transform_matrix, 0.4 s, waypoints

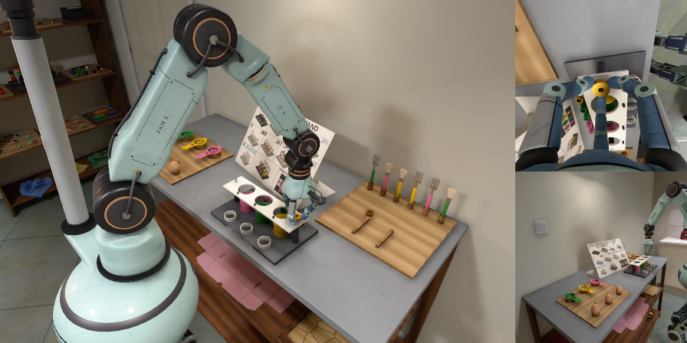R 394 -153 940, 0 1 -100, -76 65 0, 25, tips 0 -21 147, 17 10 147, -18 10 147. Base. Camera -199 -613 1596, 58 60 -55, 71 -70 -2
matrix: -0.648 -0.762 0.003 0.394 -0.762 0.648 0.007 -0.153 -0.007 0.002 -1.000 0.940; gripper: 0.025; thumb: 0.000 -0.021 0.147; index: 0.017 0.010 0.147; middle: -0.018 0.010 0.147
base: 0.000 0.000 0.000

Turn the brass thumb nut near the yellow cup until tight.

matrix: -0.711 -0.703 0.001 0.394 -0.703 0.711 0.005 -0.153 -0.005 0.003 -1.000 0.940; gripper: 0.008; thumb: 0.000 -0.012 0.144; index: 0.008 0.004 0.143; middle: -0.009 0.005 0.143
